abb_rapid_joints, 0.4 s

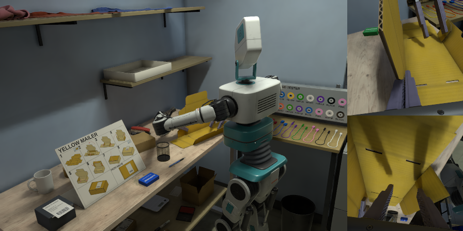R joints 76 62 -94 107 -58 53 -71, 400 -130 48, -9 70 -71, -99 -13 0, 56. L joints 67 37 -83 78 -53 52 -75, 522 26 43, -1 -82 -58, -100 2 -1, 3. Torso joints 384. Base. Camera -863 1316 850, 71 -61 -35, -66 -75 -5
T_ROB_R: MoveAbsJ [76.1,62.1,-94.3,106.6,-58.0,53.2,-71.2], vmax, fine, tool0;
T_ROB_R: g_MoveTo 56.3;
T_ROB_L: MoveAbsJ [67.2,37.4,-82.5,77.7,-53.3,52.0,-74.6], vmax, fine, tool0;
T_ROB_L: g_MoveTo 2.6;
Set_torso [383.9];
Set_base [0.0,0.0,0.0];

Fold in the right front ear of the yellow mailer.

T_ROB_R: MoveAbsJ [78.3,70.1,-94.1,100.2,-52.3,55.6,-74.0], vmax, fine, tool0;
T_ROB_R: g_MoveTo 56.4;
T_ROB_L: MoveAbsJ [66.9,37.5,-82.5,77.8,-53.4,51.4,-74.8], vmax, fine, tool0;
T_ROB_L: g_MoveTo 0.0;
